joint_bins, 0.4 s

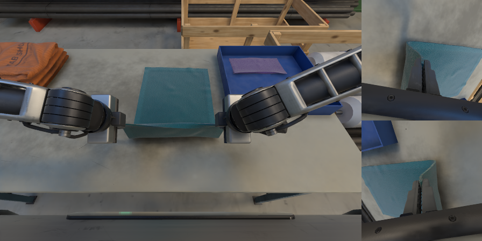R joints 101 36 -126 138 -132 71 22, 347 -129 950, 42 1 -91, -91 0 -42, 4. L joints 92 54 -118 141 -136 74 7, 347 181 949, 42 0 -91, 91 1 42, 3. Torso joints 480. Base. Head 0 57. Camera 110 0 1339, 54 0 -84, 0 -100 0

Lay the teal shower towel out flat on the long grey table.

93 119 115 129 102 133 148 3 99 120 107 129 98 126 149 1 126 128 128 128 128 128
